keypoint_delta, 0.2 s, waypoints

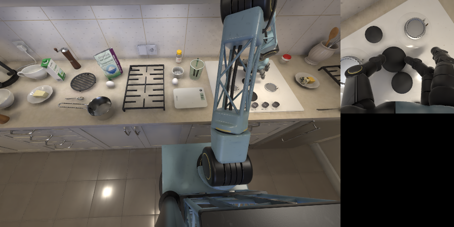R 600 650 748, 30 86 41, 83 -2 -56, 49, tips 0 -43 175, 30 95 176, 0 29 177, -30 100 174. Base. Camera 713, 0 87 49, 100 0 0

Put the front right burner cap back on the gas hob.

R534500463511499493486501508t500526493i500500500m500461481r500500500 B500500500
